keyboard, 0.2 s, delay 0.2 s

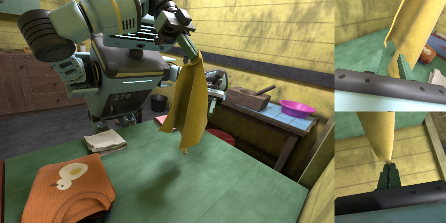R 74 32 456, 57 64 -52, 68 -1 74, 4. L 152 213 513, -30 30 -91, -95 -4 30, 37. Base. Camera 1203, 5 41 91, 99 -12 0

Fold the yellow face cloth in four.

R> a2 e3 x4 L> a3 r1 s7 q4 j1
